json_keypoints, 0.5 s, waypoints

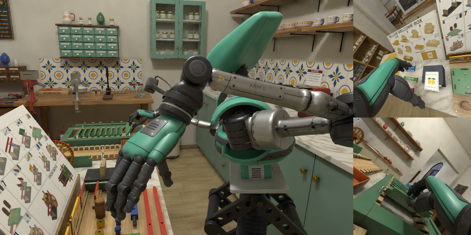R 641 -414 942, 69 21 -69, 62 32 72, 2, tips 15 38 124, 24 55 125, 6 55 125, -10 43 56, -22 42 51. L 235 568 1130, 1 0 -100, -57 -82 -1, 96, tips 15 12 123, 21 -106 124, 4 -106 125, -13 -107 122, -28 -104 102. Base. Camera 105 936 1366, 19 -95 -25, -98 -20 2
{"right": {"points": [558.7, -440.2, 1025.7, 634.4, -417.9, 934.6, 648.1, -410.9, 950.4], "thumb": [15.3, 38.0, 124.1], "index": [24.5, 55.2, 125.2], "middle": [5.9, 54.9, 125.4], "ring": [-10.0, 43.0, 56.2], "little": [-22.0, 42.0, 50.8]}, "left": {"points": [233.6, 567.8, 1250.0, 202.2, 519.8, 1129.7, 268.0, 615.3, 1130.3], "thumb": [15.1, 12.0, 123.1], "index": [21.1, -105.7, 124.2], "middle": [4.0, -106.3, 125.3], "ring": [-12.5, -106.9, 121.6], "little": [-28.2, -104.4, 102.2]}, "base": [0.0, 0.0, 0.000]}

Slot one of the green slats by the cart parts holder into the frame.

{"right": {"points": [558.0, -429.3, 1018.9, 635.7, -409.7, 929.1, 648.2, -403.6, 943.5], "thumb": [17.1, 52.8, 119.0], "index": [22.8, 48.3, 122.5], "middle": [5.4, 47.2, 121.5], "ring": [-10.1, 43.2, 56.1], "little": [-21.6, 42.1, 50.7]}, "left": {"points": [233.7, 567.9, 1249.9, 202.3, 519.9, 1129.6, 268.1, 615.4, 1130.3]}, "base": [0.0, -0.1, 0.000]}
